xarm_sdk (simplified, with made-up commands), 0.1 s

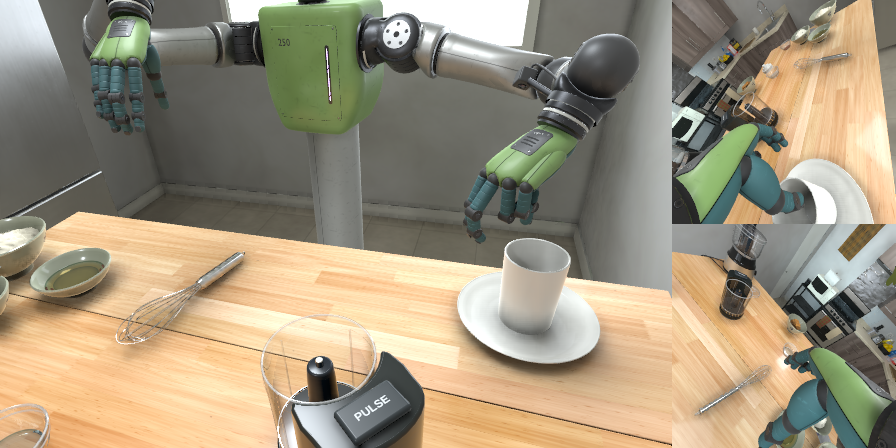R 588 0 313, 0 0 -100, 90 43 0, 96, tips 15 -12 123, 21 106 124, 4 106 125, -13 107 122, -28 104 102. L 495 523 169, 1 0 -100, -76 65 -1, 69, tips 15 -5 124, 24 -89 126, 7 -90 125, -10 -40 66, -21 -39 60. Camera 1043 566 484, -75 -42 -51, -45 89 -7
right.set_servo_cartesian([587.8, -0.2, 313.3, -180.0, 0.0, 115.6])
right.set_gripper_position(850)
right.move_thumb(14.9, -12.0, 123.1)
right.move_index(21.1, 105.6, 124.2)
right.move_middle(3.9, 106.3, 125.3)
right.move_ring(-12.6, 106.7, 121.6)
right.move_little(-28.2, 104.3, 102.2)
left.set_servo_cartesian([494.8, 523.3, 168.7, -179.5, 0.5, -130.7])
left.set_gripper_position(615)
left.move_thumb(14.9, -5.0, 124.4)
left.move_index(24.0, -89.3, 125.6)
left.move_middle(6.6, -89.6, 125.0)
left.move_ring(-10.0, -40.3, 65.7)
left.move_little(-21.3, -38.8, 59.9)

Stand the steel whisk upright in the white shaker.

right.set_servo_cartesian([587.8, -0.3, 313.3, -180.0, 0.0, 115.6])
left.set_servo_cartesian([505.8, 473.0, 168.5, -179.5, 0.5, -135.0])
left.set_gripper_position(435)
left.move_thumb(14.9, -17.8, 124.5)
left.move_index(24.0, -78.2, 125.6)
left.move_middle(6.6, -77.6, 125.0)
left.move_ring(-10.1, -40.0, 65.3)
left.move_little(-21.4, -39.3, 59.4)
